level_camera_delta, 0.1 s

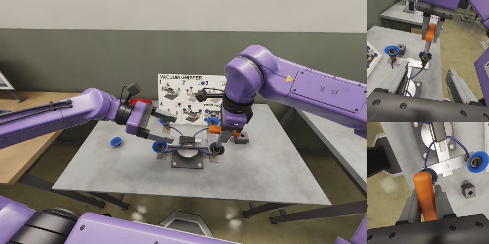R 129 322 239, 0 100 2, 17 -2 98, 28. L -38 299 246, 91 40 -5, -5 0 -100, 74. Base. Head 9 48. Camera 600, 0 74 67, 100 0 0

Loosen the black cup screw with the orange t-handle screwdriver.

R500492500500512500472 L500500500 B500500500
